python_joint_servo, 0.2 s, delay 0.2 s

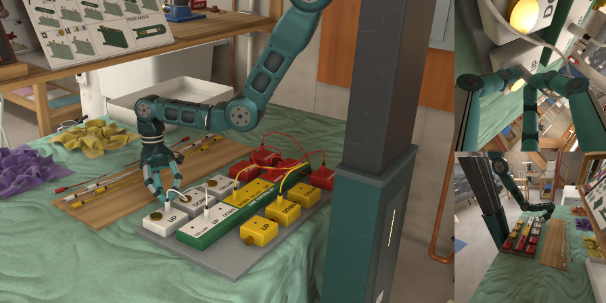R joints -19 19 73 8 -98 -129, 354 198 871, -65 40 -64, -55 34 77, 11, tips 0 -23 152, 8 5 149, -8 4 149. Torso joints 775. Base. Camera -466 1075 1549, 53 -74 -42, -81 -59 2
arm.servo_j([-0.324, 0.337, 1.270, 0.134, -1.719, -2.250])
arm.gripper.move(0.011)
arm.move_thumb(0.000, -0.023, 0.152)
arm.move_index(0.008, 0.005, 0.149)
arm.move_middle(-0.008, 0.004, 0.149)
torso.move(0.775)
base.move(0.000, 0.000, 0.000)

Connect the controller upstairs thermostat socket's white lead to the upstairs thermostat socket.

arm.servo_j([-0.332, 0.342, 1.216, 0.127, -1.673, -2.246])
arm.gripper.move(0.000)
arm.move_index(-0.004, -0.002, 0.141)
arm.move_middle(0.004, -0.002, 0.141)
torso.move(0.774)
